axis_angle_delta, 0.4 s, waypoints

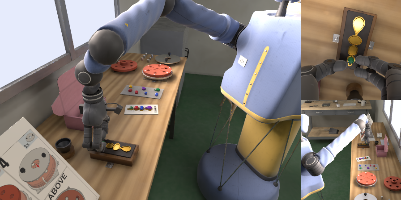R 910 182 867, 0 0 -100, 41 91 0, 18, tips 0 -21 159, 15 20 160, -15 19 160. Base. Camera 912 733 1361, -27 -81 -52, -95 32 0

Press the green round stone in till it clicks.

position: 0.0 1.5 0.8; gripper: 1.8; thumb: 0.0 0.0 0.0; index: 0.0 0.0 0.0; middle: 0.0 0.0 0.0
base: 0.0 0.0 0.0
